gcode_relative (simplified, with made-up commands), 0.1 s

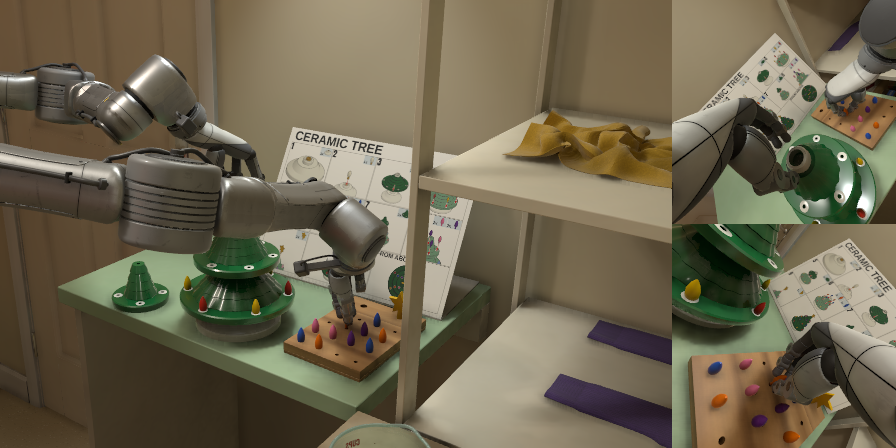R 764 -303 51, 18 1 -98, 42 90 8, 4, tips 17 40 135, 26 60 135, 7 59 136, -11 46 62. L 636 -144 221, 1 -2 -100, -100 0 -1, 44, tips 14 -21 134, 25 -81 135, 7 -81 135, -11 -43 71. Base. Camera 86 -1229 655, 54 76 -36, 82 -57 2

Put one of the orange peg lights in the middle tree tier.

T1 G91 G1 X-1.8 Y1.5 Z13.3 A0.0 B0.0 C-0.3 S0.0
T2 G91 G1 X-10.5 Y16.4 Z-2.4 A0.0 B0.0 C0.0 S44.1
T2 M100 (ring) 0.0 0.1 1.0
